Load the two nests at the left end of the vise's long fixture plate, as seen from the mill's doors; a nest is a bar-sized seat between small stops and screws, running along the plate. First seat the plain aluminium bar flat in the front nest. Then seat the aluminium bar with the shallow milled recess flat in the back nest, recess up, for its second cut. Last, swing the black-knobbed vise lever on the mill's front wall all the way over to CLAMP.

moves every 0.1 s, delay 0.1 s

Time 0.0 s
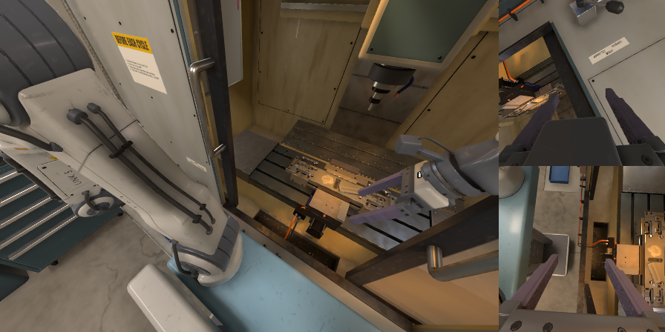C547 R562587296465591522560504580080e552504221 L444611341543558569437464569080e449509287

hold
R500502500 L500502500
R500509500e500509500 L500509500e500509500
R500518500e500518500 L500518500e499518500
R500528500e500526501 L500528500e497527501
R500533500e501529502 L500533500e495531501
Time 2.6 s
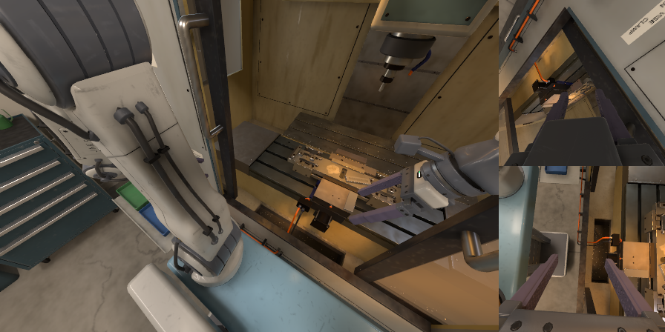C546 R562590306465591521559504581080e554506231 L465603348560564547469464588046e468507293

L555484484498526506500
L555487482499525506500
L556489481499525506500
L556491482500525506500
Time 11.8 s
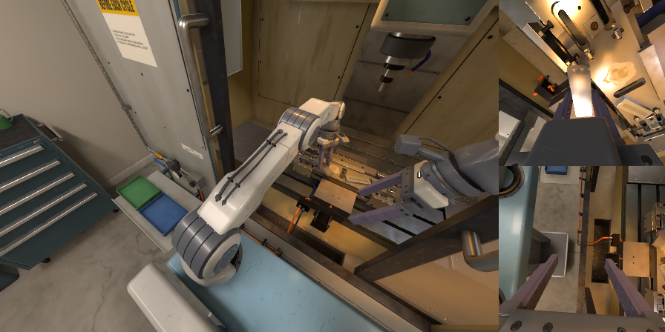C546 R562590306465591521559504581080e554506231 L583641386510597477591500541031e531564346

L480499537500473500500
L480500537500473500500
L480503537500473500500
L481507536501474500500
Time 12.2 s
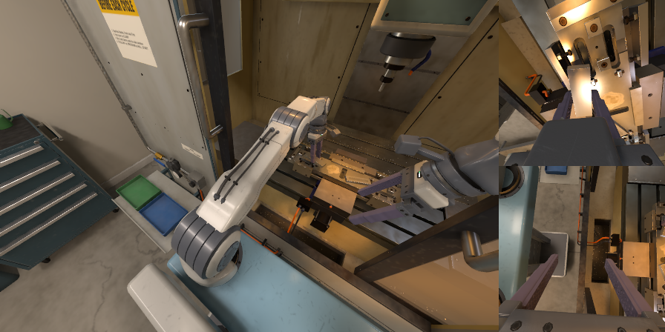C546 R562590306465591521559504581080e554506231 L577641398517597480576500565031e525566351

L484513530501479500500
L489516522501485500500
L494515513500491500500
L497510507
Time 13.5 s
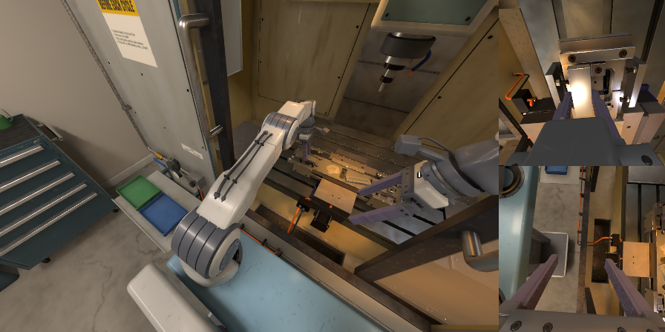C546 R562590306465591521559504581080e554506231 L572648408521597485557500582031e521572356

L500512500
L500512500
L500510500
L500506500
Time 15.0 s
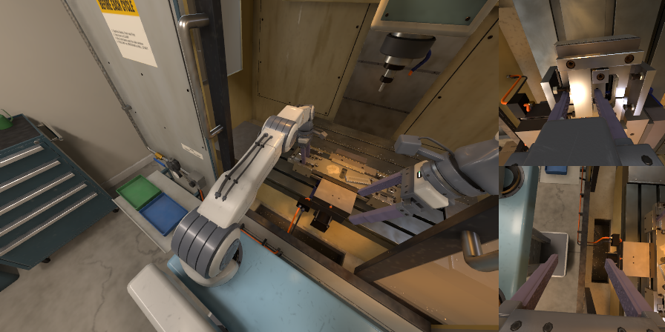C546 R562590306465591521559504581080e554506231 L572653408521597485557500582041e521575356

L515458490501497500500
L530466480502494499500
L544478470503491498500
L555490462504488497500
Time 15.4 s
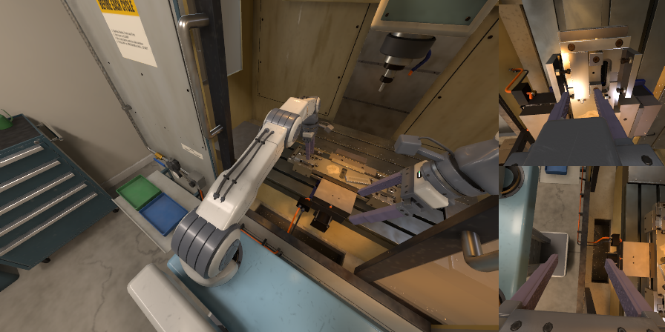C546 R562590306465591521559504581080e554506231 L575642406522597487555499583041e522567353

L560496459505487497500
L562498458505486497500
L562499458505487497500
L563499458505487497500
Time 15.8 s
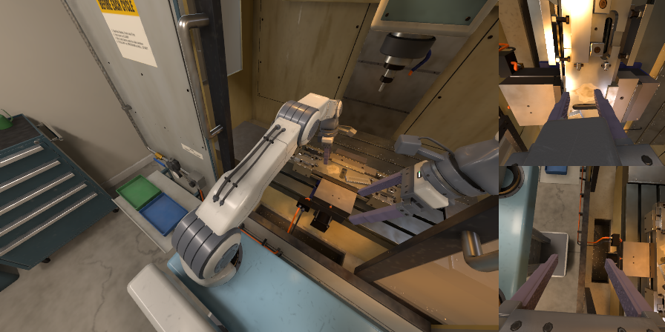C546 R562590306465591521559504581080e554506231 L593640394526597494544494590041e530559344

L562500458504487497500
L560502460504487497500
L556506463504488497500
L544511473504491497500
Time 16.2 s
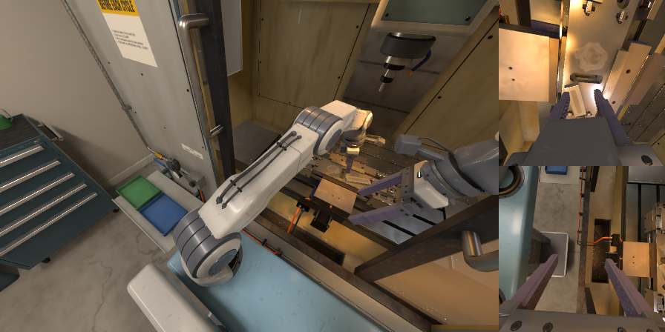C546 R562590306465591521559504581080e554506231 L612640381528596503531488594041e539559335

L530515483503494498500
L516514492
hold
hold
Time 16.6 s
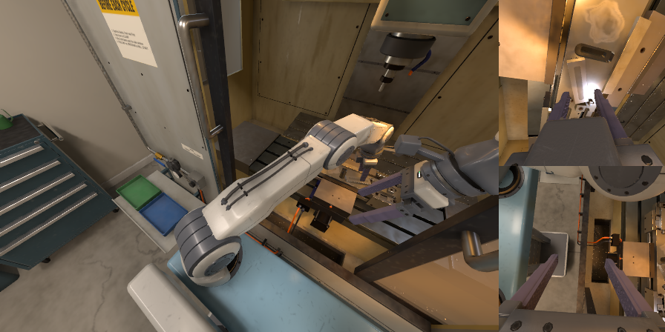C546 R562590306465591521559504581080e554506231 L623643374530595508522484596041e545564330

hold
hold
L498507501
L497514501
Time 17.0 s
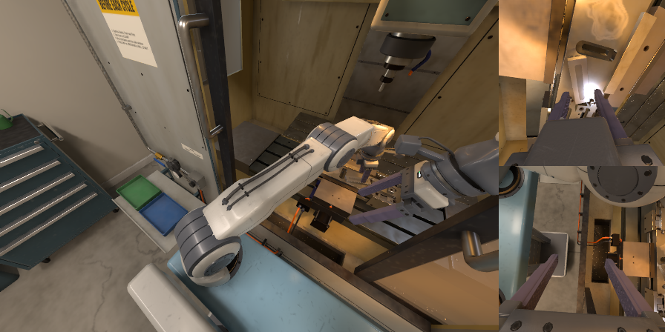C546 R562590306465591521559504581080e554506231 L624644374530595509522484596041e545565330

L497519502
L499520502
L500515502
L500510501
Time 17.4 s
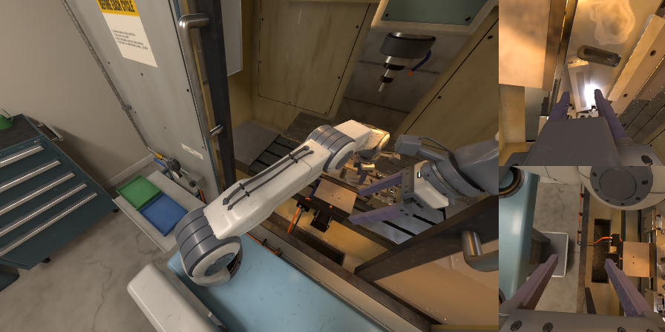C546 R562590306465591521559504581080e554506231 L624650375530595509522484596041e546567330

L500505501
hold
L500501500
L500500500499500500460
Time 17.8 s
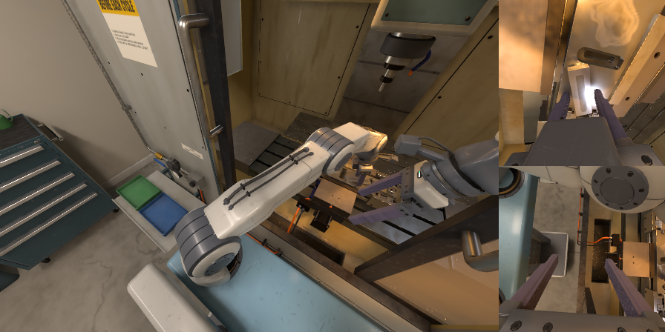C546 R562590306465591521559504581080e554506231 L624652375530595509522484596041e546569331

hold
hold
hold
hold
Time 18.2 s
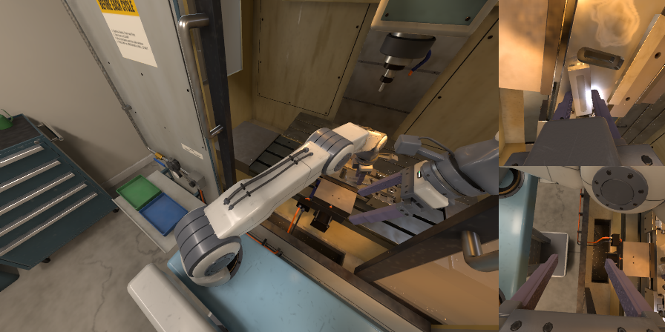C546 R562590306465591521559504581080e554506231 L624652375530595508522485596032e546569331

hold
L500490500
L499479501
L493467508501501499500
L485462516501504499500
L471470529501507499500
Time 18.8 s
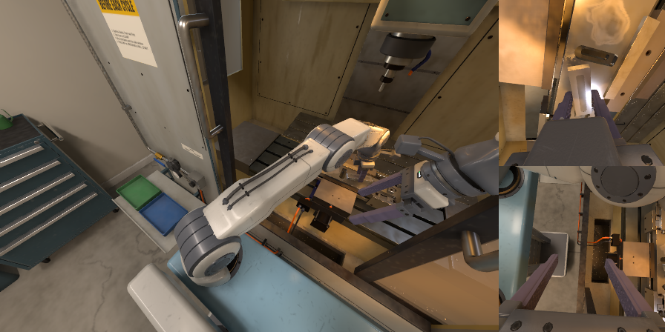C546 R562590306465591521559504581080e554506231 L623646376530595508523484596032e545567331

L460482540501510500500
L452493549501511500500
L449498553501512500500
L449499553501513499500
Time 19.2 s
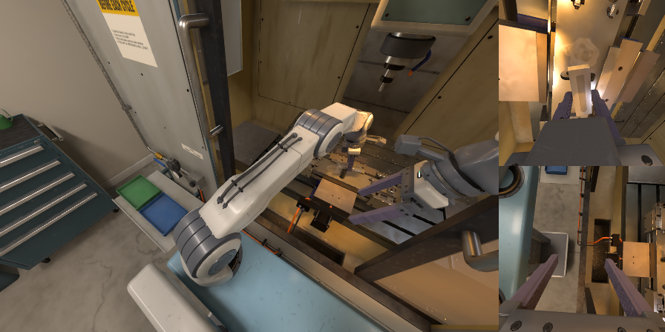C546 R562590306465591521559504581080e554506231 L611640388532595506532483593032e539560336

L448500553502513499500
L448500554502513499500
L448501553502513499500
L450504552502512500500
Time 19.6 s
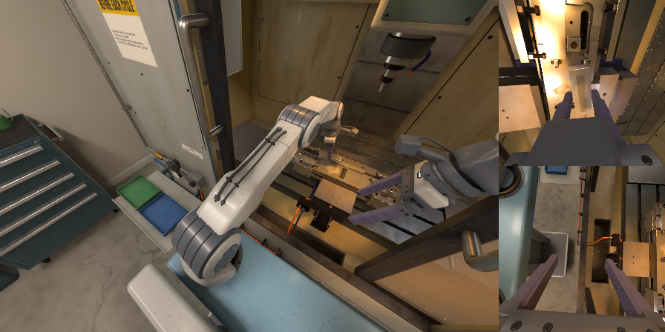C546 R562590306465591522559504581080e554506231 L595640404533594503544481588032e530562346

L454508547502511500500
L465513536501508500500
L476517524501506500500
L488515512
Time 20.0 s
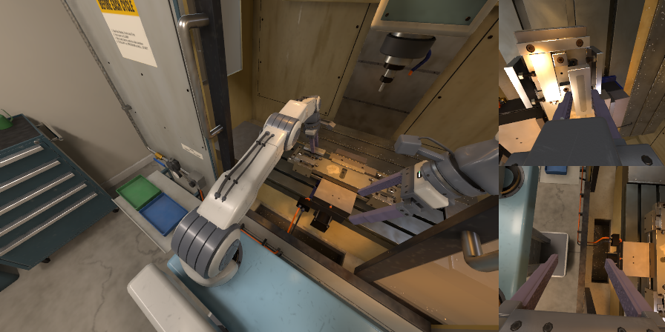C546 R562590306465591522559504581080e554506231 L582642418534594501554480582032e522572355

L495510505
hold
hold
L500501500
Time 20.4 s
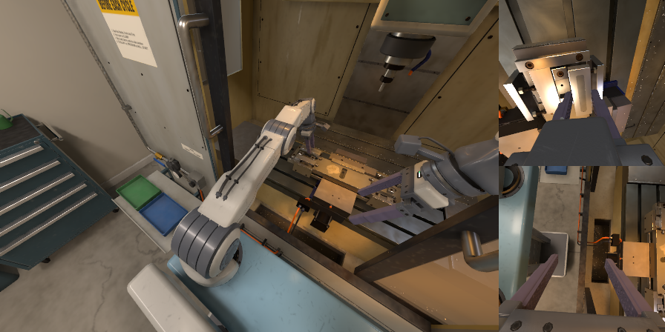C546 R562590306465591521559504581080e554506231 L580646420534594501556480581032e521578357

hold
hold
hold
L500501500500500499500
L500502500
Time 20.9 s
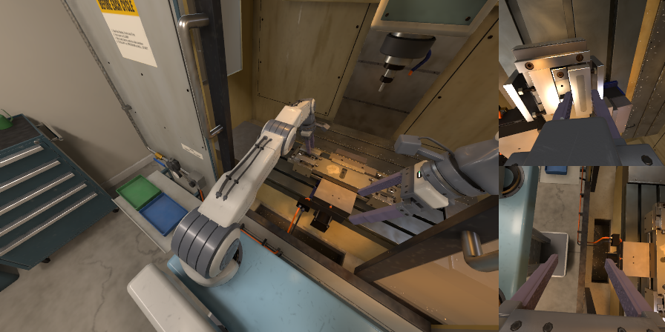C546 R562590306465591521559504581080e554506231 L580646420534594501556480581032e521579357

L500505500
L500508500
L500511500
L500513500
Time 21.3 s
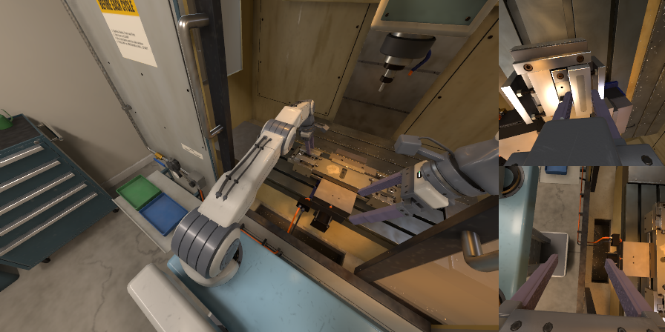C546 R562590306465591521559504581080e554506231 L580648420534594501555479581032e521578357

L500512500
L500509500
L500506500
hold
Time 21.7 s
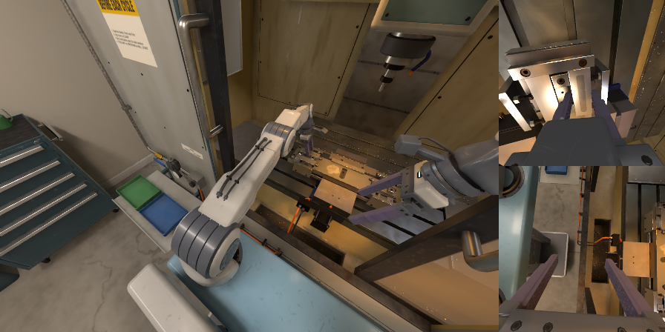C546 R562590306465591521559504581080e554506231 L580651420534594501555479581032e521580357

hold
hold
L500502500500500500515
L500502500500500500509
hold
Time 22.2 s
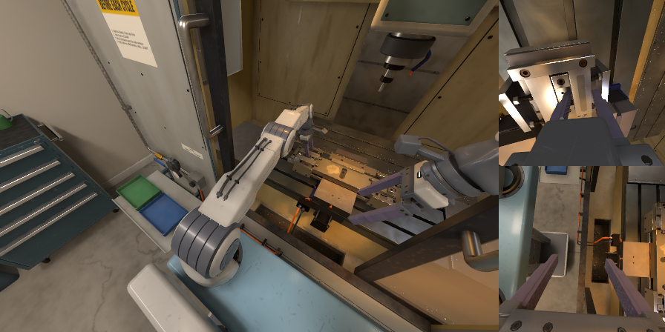C546 R562590306465591521559504581080e554506231 L580651420535594501555479581045e521581357

hold
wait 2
L499491499
L498480497
L495464493500501500500
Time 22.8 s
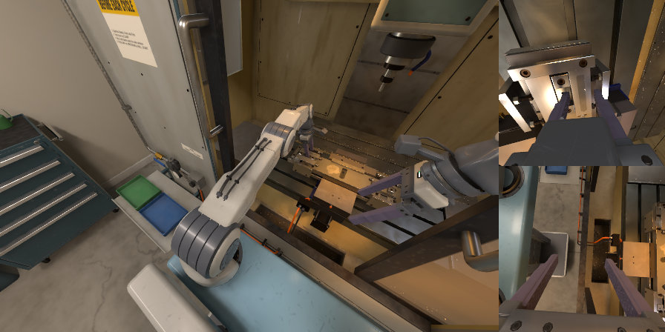C546 R562590306465591521559504581080e554506231 L580651420534594500555479581041e521581357

L491454488501502501500
L485456479502503501500
L478463471503504502500
L472471461504505503500
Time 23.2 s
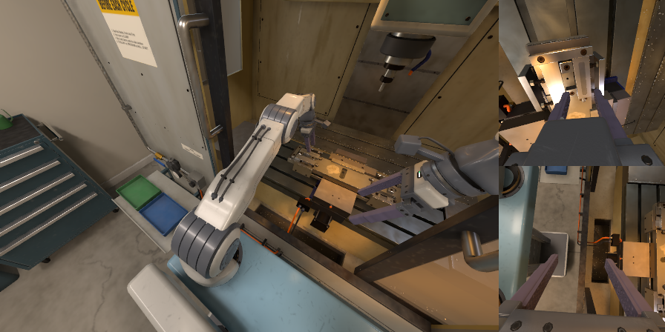C546 R562590306465591521559504581080e554506231 L577638416534594501557478579041e519565355

L465477452505507504500
L459481444506508504500
L456483439506509505500
L454484438507509505500
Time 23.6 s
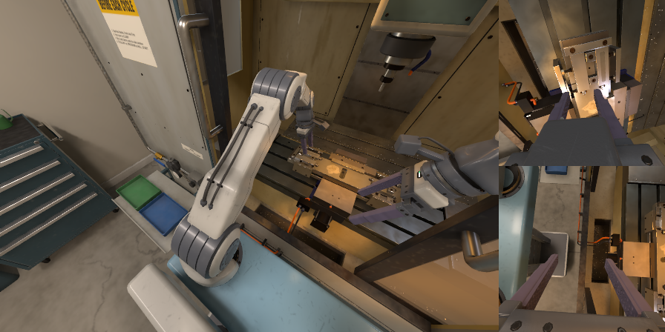C546 R562590306465591521559504581080e554506231 L567631402531595505563476574041e514541344

L454484438506509505500
L453484439506509505500
L452484440505509506500
L450484442505510506500
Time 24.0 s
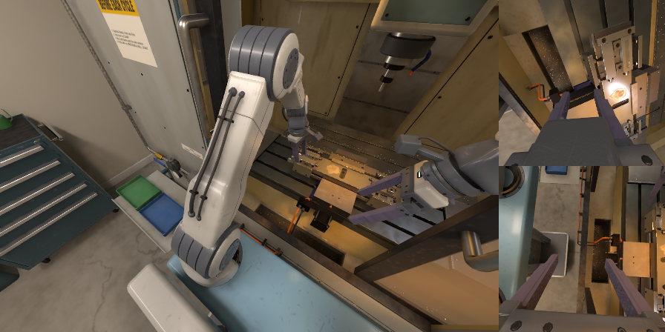C546 R562590306465591521559504581080e554506231 L553625384528596509571473566041e505523329

L448484444504511507500
L445484446503512508500
L443484448502513509500
L440484451500514509500
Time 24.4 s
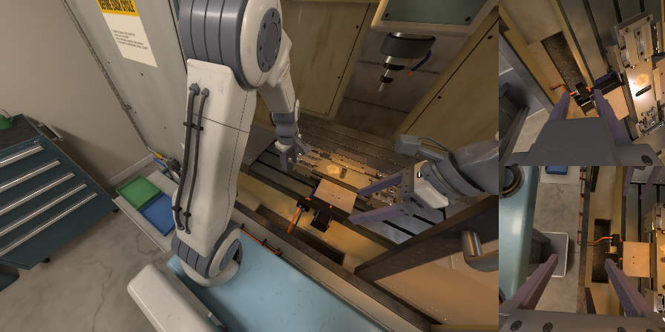C546 R562590306465591521559504581080e554506231 L537620366522597511580475555041e495512313

L438484453499515510500
L436484455499515511500
L435484456499515511500
L434484458498516511500
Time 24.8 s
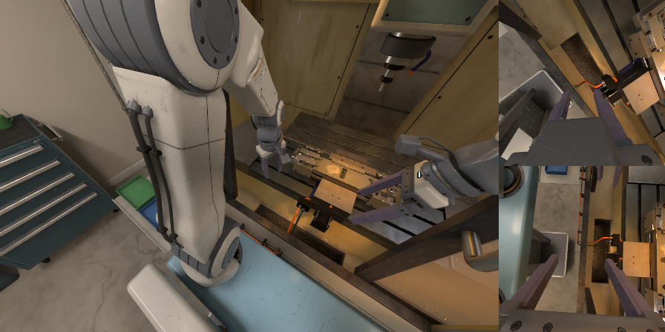C546 R562590306465591521559504581080e554506231 L518615352514599509589483542041e485507297

L432486461497516510500
L430488465497517510500
L427491471496518508500
L425493476496519507500
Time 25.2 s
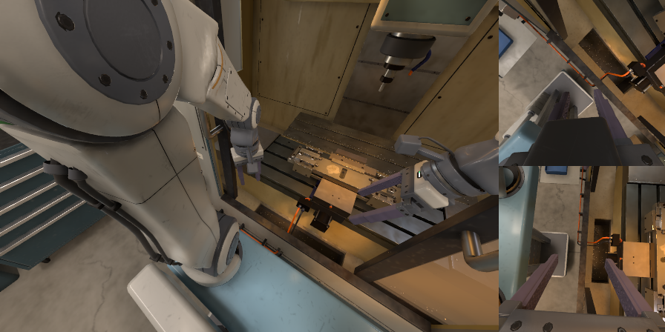C546 R562590306465591521559504581080e554506231 L498611340506600506596493526041e477506280

L424495482496519506500
L423497486497520505500
L422498491500520505500
L422500497502520504500
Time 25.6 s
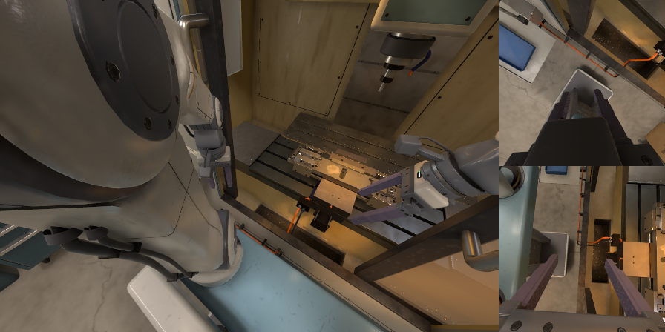C546 R562590306465591521559504581080e554506231 L475610335502600502600498506041e480507271

L422502505505520503500
L426506516506520502511
L431511529507519500500
L439515541508518498500
